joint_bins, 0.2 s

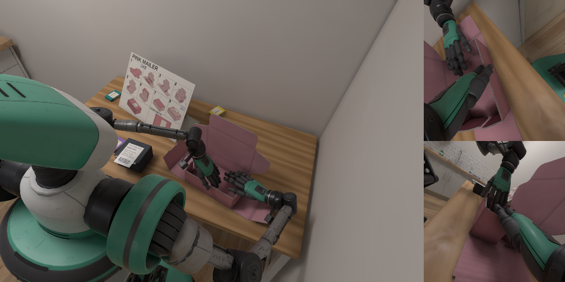R joints 8 41 2 67 107 -89 -91, 392 -336 10, 1 49 -87, 31 82 47, 30, tips 56 104 74, 27 143 97, 5 153 102, -18 145 97, -39 125 82. L joints 70 -3 -89 73 72 -74 -14, 380 -146 60, 0 42 -91, 0 91 42, 25, tips 51 -105 75, 26 -143 96, 1 -147 108, -17 -145 97, -40 -123 85. Torso joints 357. Base. Camera -160 -376 937, 64 20 -74, 37 -93 6

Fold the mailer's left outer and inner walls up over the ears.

129 128 127 125 128 127 127 79 128 128 128 128 128 128 128 128 128 128 128 128 128 126 129 138 151 137 158 136 115 132 73 132 129 128 128 128 128 130 123 123 128 128 128 128 128 128 128 128 128 128
